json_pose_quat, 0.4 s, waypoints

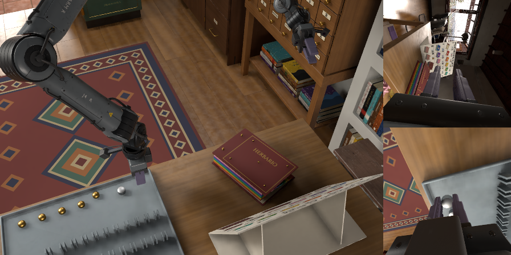R 201 -405 54, 0 0 -100, 82 -57 0, 24. L 430 260 225, 68 -73 -8, -2 -13 99, 29. Base. Camera 801 -876 1081, -43 53 -73, 79 62 -2
{"right": {"position": [0.201, -0.405, 0.054], "rotation": [0.002, 0.885, 0.465, 0.000], "gripper": 0.024}, "left": {"position": [0.430, 0.260, 0.225], "rotation": [0.617, 0.697, 0.236, 0.280], "gripper": 0.029}, "base": [0.000, 0.000, 0.000]}

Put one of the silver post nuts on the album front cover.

{"right": {"position": [0.217, -0.379, 0.105], "rotation": [0.000, 0.748, 0.663, 0.000], "gripper": 0.000}, "left": {"rotation": [0.618, 0.696, 0.236, 0.280]}}
